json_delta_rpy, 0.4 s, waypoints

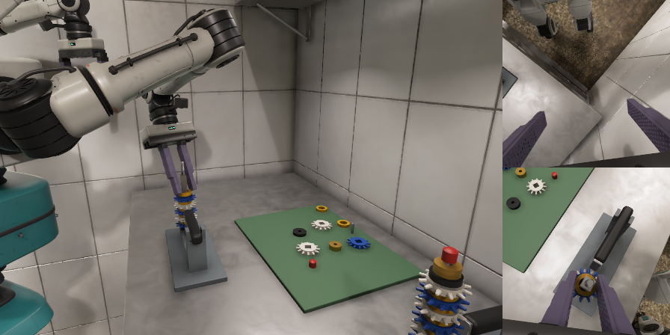R 373 -245 995, -18 -38 -91, -91 42 0, 31. L 427 107 1200, 0 0 -100, 0 100 0, 128. Base. Camera -247 -697 1272, 88 38 -29, 39 -92 -1

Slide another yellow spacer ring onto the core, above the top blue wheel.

{"right": {"position": {"x": 0.2, "y": 0.1, "z": -4.4}, "rotation": {"roll": -0.1, "pitch": 0.0, "yaw": 0.0}, "grip": 0.52}, "left": {"position": {"x": -0.2, "y": 0.1, "z": -0.1}}}
